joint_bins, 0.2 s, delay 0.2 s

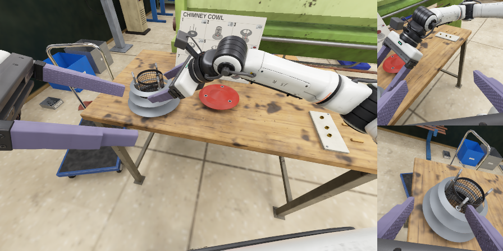R joints 75 34 -73 104 -118 50 8, 578 26 179, 52 62 -59, 84 -51 20, 100. L joints 44 39 -5 135 -80 90 4, 348 79 298, 21 -83 -52, -95 -29 8, 128. Torso joints 372. Base. Camera 147 -10 477, 64 -8 -76, -13 -99 0

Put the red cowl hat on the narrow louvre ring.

109 151 137 138 140 102 129 255 128 128 128 128 128 128 128 255 128 128 128 128
